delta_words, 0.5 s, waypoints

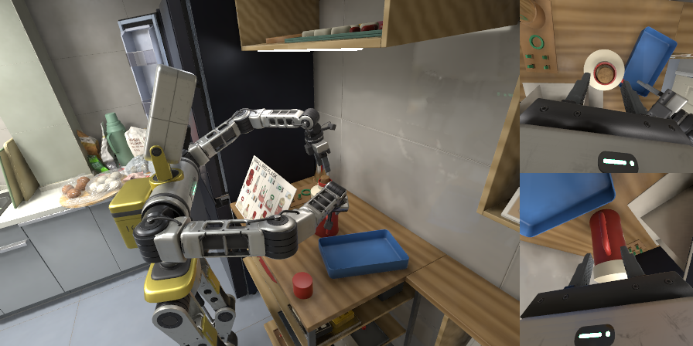R 190 619 825, 6 79 61, -99 0 10, 50. L 198 485 950, 25 97 6, 24 0 -97, 56. Base. Camera 1630, -5 46 89, 99 12 0

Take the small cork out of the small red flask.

R right 4 down 45 away 35 tipaway 0 L right 8 down 55 away 3 B500500500
